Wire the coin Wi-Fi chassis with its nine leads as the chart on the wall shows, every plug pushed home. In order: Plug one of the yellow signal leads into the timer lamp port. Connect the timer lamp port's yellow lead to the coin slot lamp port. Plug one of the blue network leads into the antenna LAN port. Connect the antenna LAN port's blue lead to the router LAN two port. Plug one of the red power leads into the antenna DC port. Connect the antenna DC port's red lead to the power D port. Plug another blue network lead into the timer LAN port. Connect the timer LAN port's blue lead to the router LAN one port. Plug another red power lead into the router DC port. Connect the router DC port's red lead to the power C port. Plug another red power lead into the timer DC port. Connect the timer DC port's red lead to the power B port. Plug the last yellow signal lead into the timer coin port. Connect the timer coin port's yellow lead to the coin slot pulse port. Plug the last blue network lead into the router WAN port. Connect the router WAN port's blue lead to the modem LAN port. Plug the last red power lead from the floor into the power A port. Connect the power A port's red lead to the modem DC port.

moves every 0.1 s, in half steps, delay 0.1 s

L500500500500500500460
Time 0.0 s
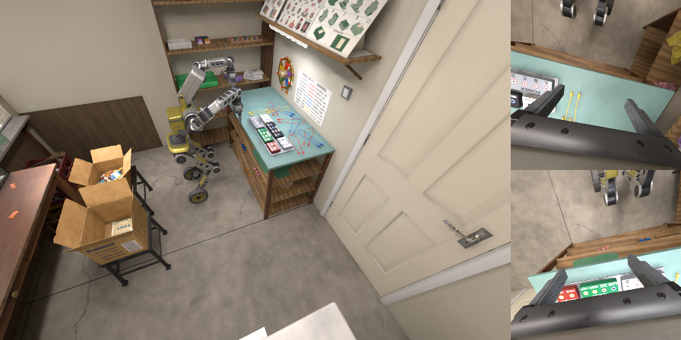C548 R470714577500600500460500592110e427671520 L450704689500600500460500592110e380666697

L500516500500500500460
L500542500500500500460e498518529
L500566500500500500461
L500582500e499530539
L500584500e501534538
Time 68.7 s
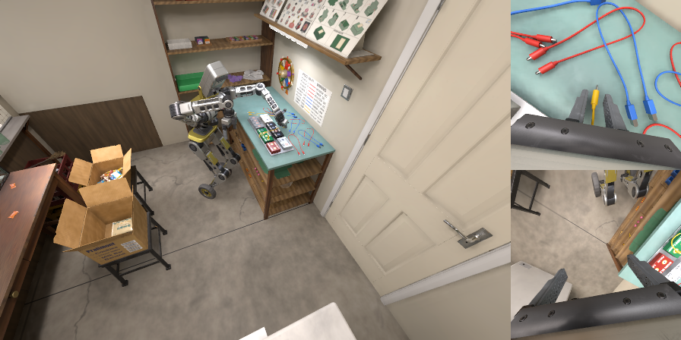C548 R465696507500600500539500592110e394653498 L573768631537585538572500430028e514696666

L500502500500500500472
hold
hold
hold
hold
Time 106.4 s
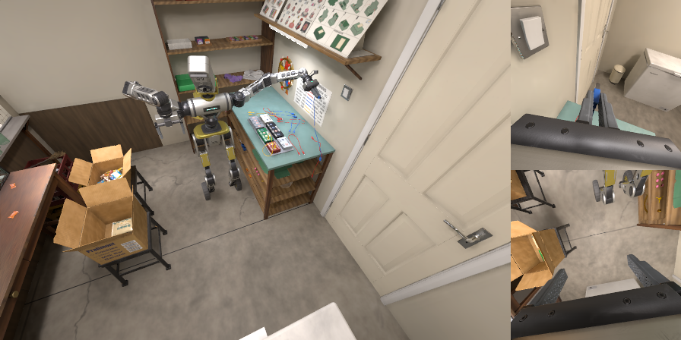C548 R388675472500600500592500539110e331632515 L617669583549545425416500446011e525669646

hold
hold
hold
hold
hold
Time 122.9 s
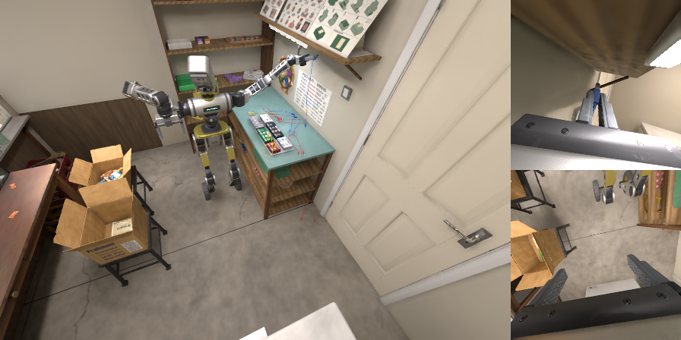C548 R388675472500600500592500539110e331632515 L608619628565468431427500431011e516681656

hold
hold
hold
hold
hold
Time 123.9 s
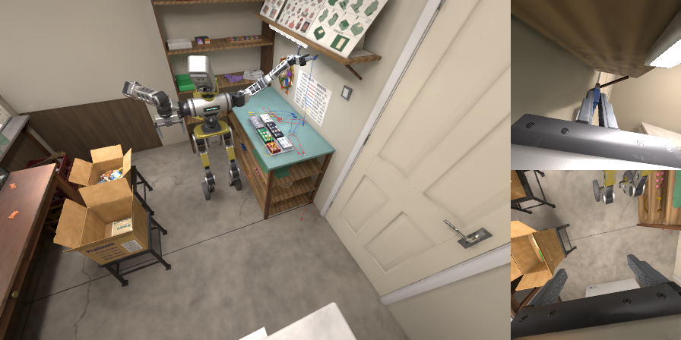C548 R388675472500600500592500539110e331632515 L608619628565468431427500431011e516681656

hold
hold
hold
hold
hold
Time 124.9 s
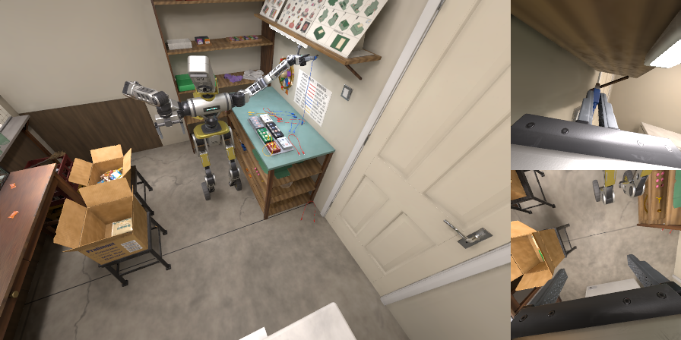C548 R388675472500600500592500539110e331632515 L608619628565468431427500431011e516681656

hold
hold
hold
hold
hold
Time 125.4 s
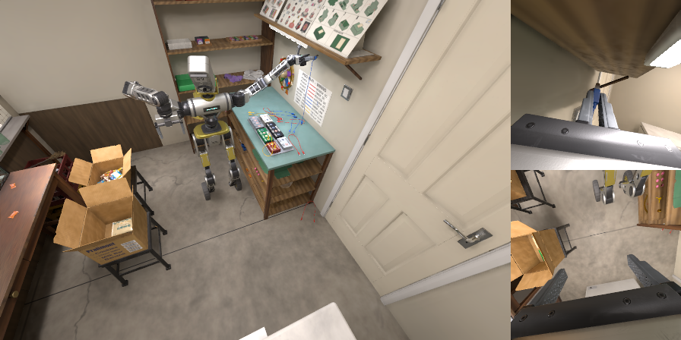C548 R388675472500600500592500539110e331632515 L608619628565468431427500431011e516681656

hold
hold
hold
hold
hold
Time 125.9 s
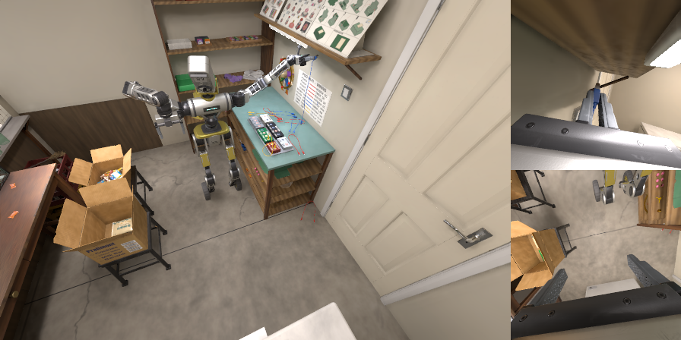C548 R388675472500600500592500539110e331632515 L608619628565468431427500431011e516681656

hold
hold
hold
hold
hold
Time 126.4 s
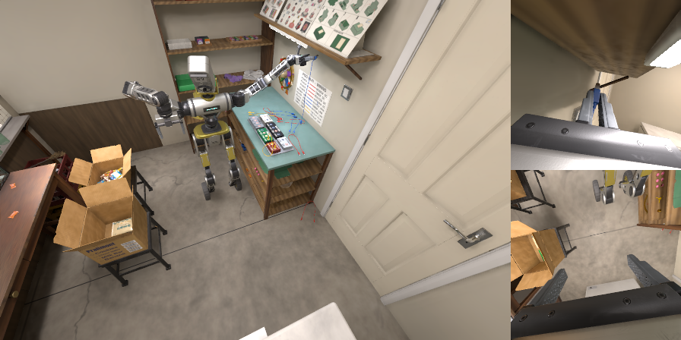C548 R388675472500600500592500539110e331632515 L608619628565468431427500431011e516681656

hold
hold
hold
hold
hold
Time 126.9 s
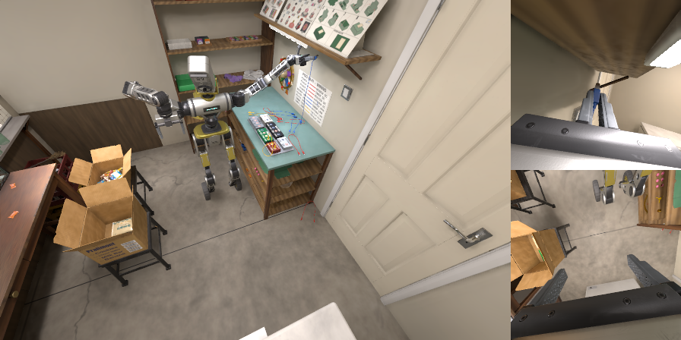C548 R388675472500600500592500539110e331632515 L608619628565468431427500431011e516681656

hold
hold
hold
hold
hold
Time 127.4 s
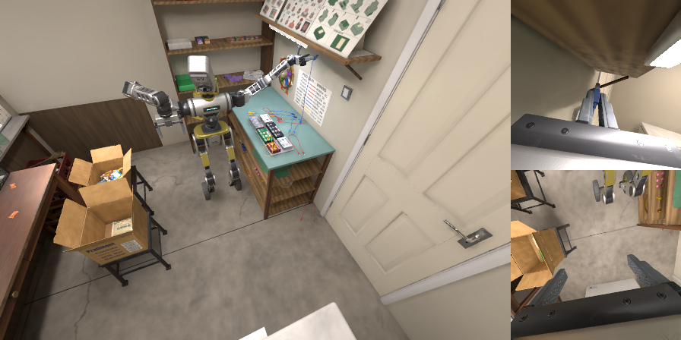C548 R388675472500600500592500539110e331632515 L608619628565468431427500431011e516681656

hold
L510502475502502499500
L518504451
L522506439
L521506441
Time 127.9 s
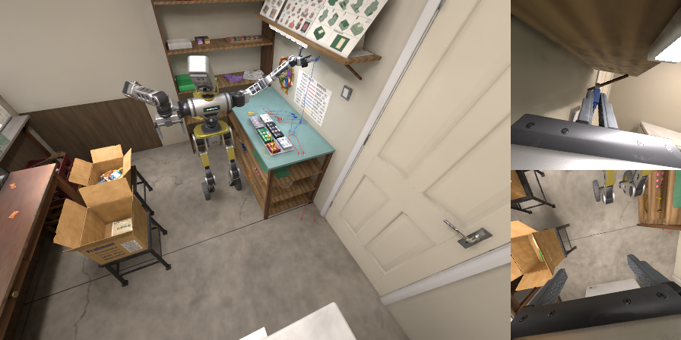C548 R388675472500600500592500539110e331632515 L610620621565469430427500432011e518681655

L519506442503502501500
L519506442
L521504441
L521504443
L521506443501498502500
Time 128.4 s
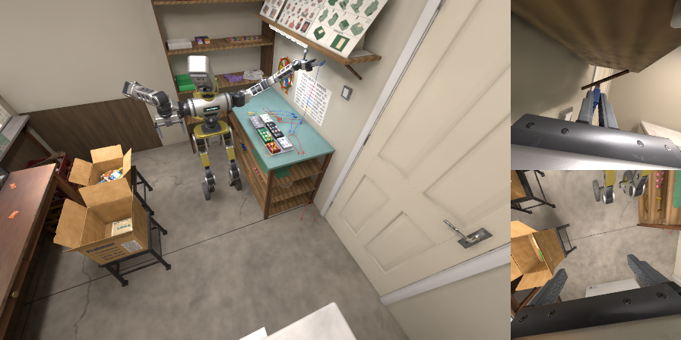C548 R388675472500600500592500539110e331632515 L616621605564470429426501433011e522681651

L519506442
L519504442501500502500
L521504443
L521506443503500501500
L518506446
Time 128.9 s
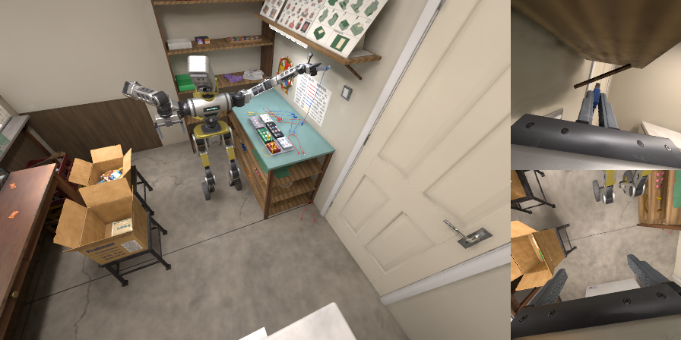C548 R388675472500600500592500539110e331632515 L622623588565472429426500432011e528678646

L512502468
hold
hold
L498500501
hold
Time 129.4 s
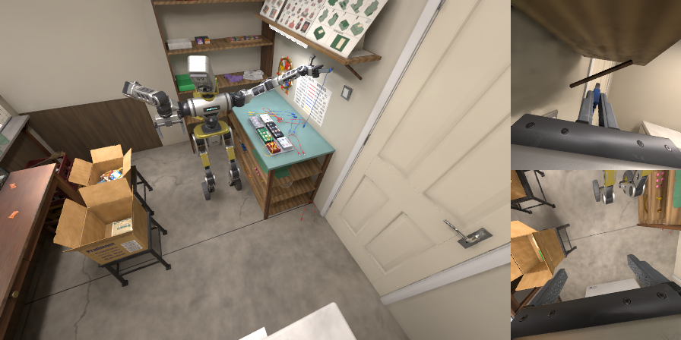C548 R388675472500600500592500539110e331632515 L624623583565472429427501432011e530677642

hold
hold
hold
hold
hold
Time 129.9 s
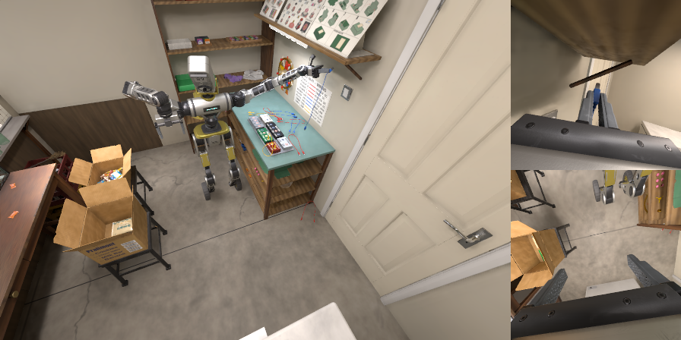C548 R388675472500600500592500539110e331632515 L624623583565472429427501432011e530677642

hold
hold
hold
hold
hold
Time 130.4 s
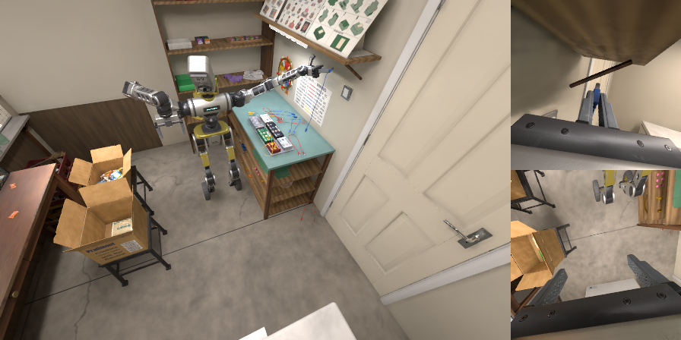C548 R388675472500600500592500539110e331632515 L624623583565472429427501432011e530677642

hold
hold
hold
hold
hold
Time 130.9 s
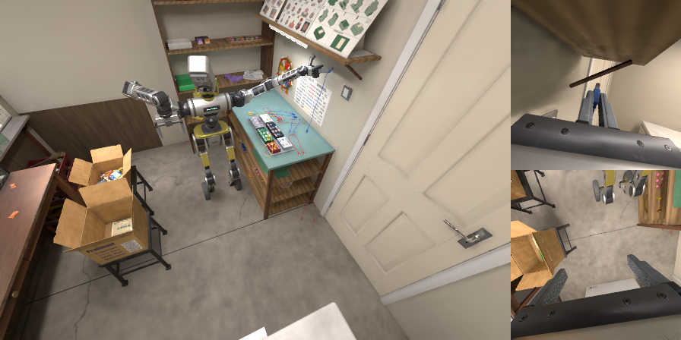C548 R388675472500600500592500539110e331632515 L624623583565472429427501432011e530677642

hold
hold
hold
hold
hold
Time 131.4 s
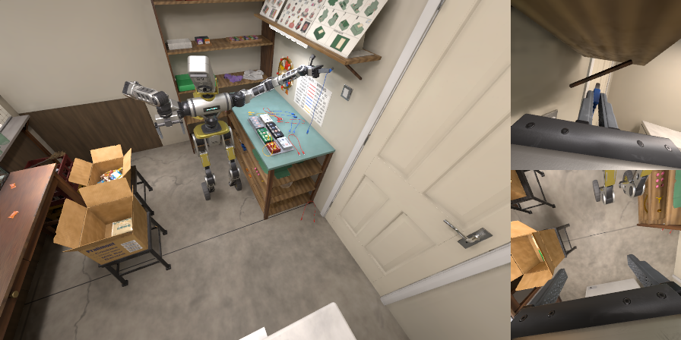C548 R388675472500600500592500539110e331632515 L624623583565472429427501432011e530677642

hold
hold
hold
hold
hold
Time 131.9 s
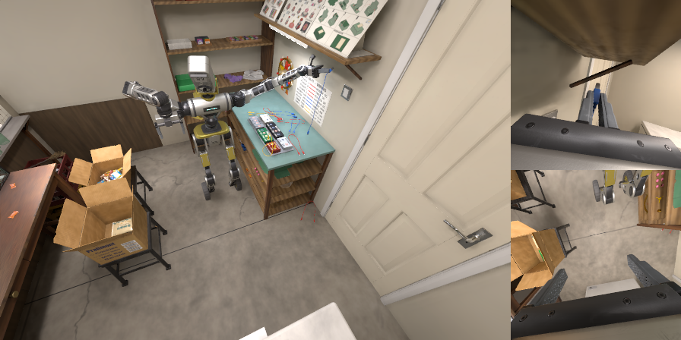C548 R388675472500600500592500539110e331632515 L624623583565472429427501432011e530677642

hold
hold
hold
hold
hold
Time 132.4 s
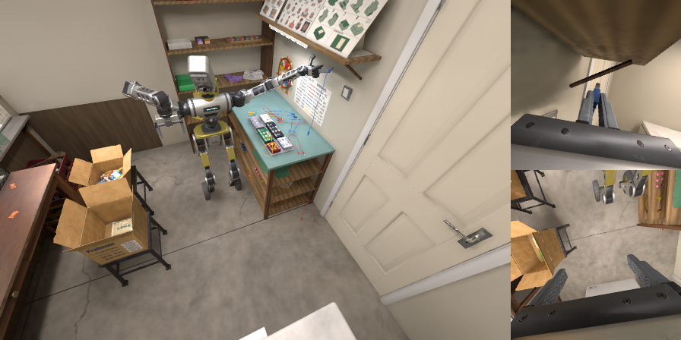C548 R388675472500600500592500539110e331632515 L624623583565472429427501432011e530677642

hold
hold
hold
hold
hold
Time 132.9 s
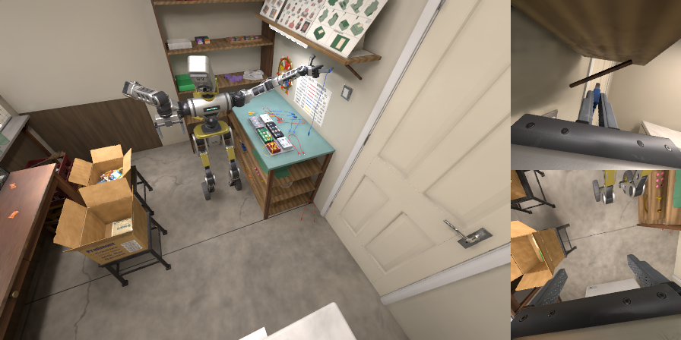C548 R388675472500600500592500539110e331632515 L624623583565472429427501432011e530677642

hold
hold
L485524495510500511500
L471550490524500523500
L457568488533504532500e456452536
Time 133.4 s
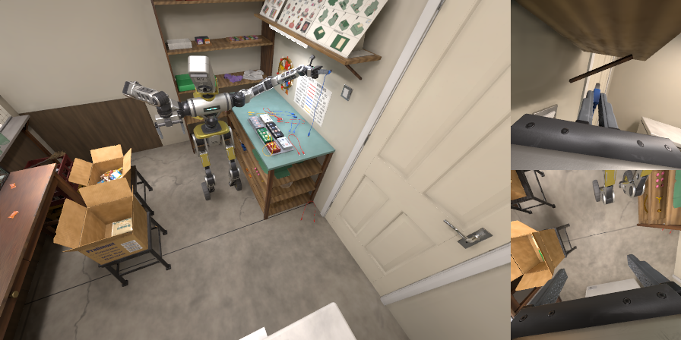C548 R388675472500600500592500539110e331632515 L621629582567484428427500432011e526673647

L452580486541508536500
L450588486544510539500
L446590486546510538500
L442590487548510538500
L443592489548510538500
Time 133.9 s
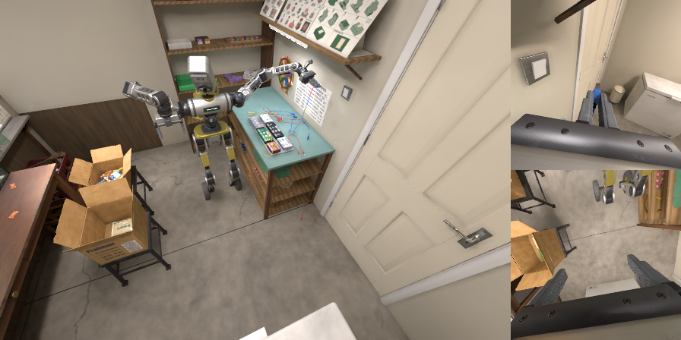C548 R388675472500600500592500539110e331632515 L608650578559532426422500438011e517661651

L445592490548508538500
L446590492550508537500
L444590493550510537500
L444590493549510535500
L445590495550510532500
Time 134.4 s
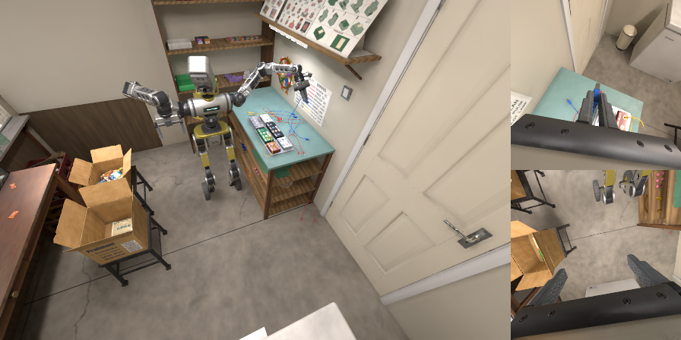C548 R388675472500600500592500539110e331632515 L592676576533580450417500445011e515648645

L445588495552510532500
L445590495552508532500
L445592495552508532500
L447594496554510529500
L452594497554510529500
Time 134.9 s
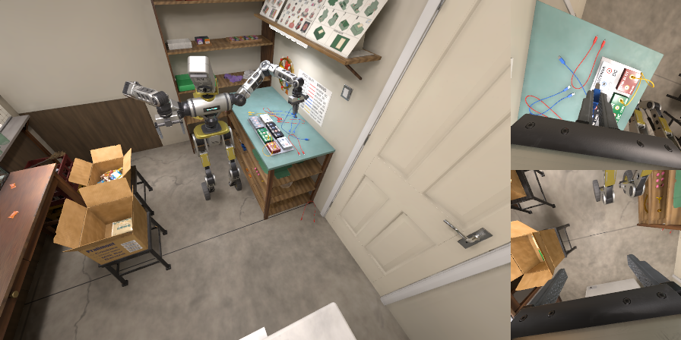C548 R388675472500600500592500539110e331632515 L577701575503600495412500452011e522640630

L456596495551508528500
L458600496550508524500
L468596499544508522500
L479590501539506518500
L485588499533504513500
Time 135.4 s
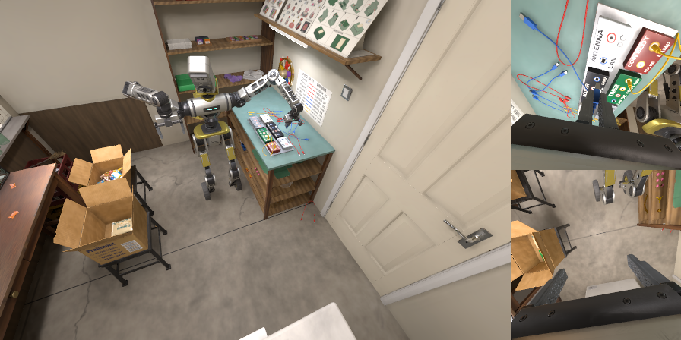C548 R388676472500600500592500539110e331632515 L566727574481589542409500459011e536645605

L485592501528504513500
L489588500523504511500
L494576500
L498554501503502501500
L499528503500500500500
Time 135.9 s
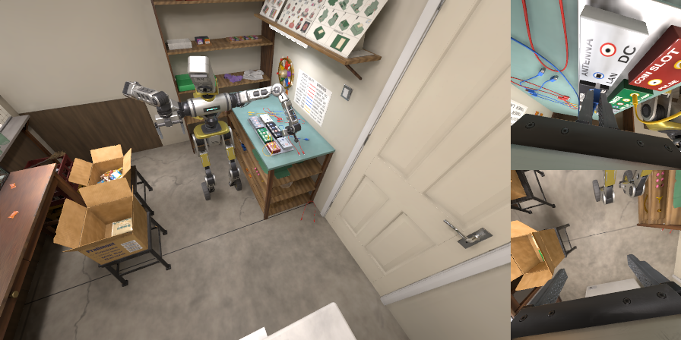C548 R388676472500600500592500539110e331632515 L563750574476576560407500462011e543660585

hold
hold
L500500500
hold
hold
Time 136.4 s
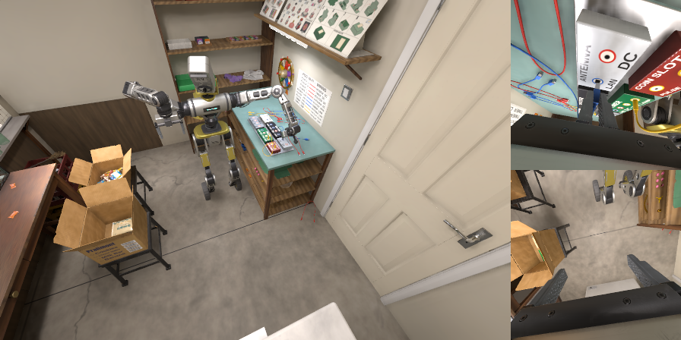C548 R388675472500600500592500539110e331632515 L563752574476577559407500462011e543662584

hold
L501504502503500501500
L503506501
L502506499
L500506500
L500510500
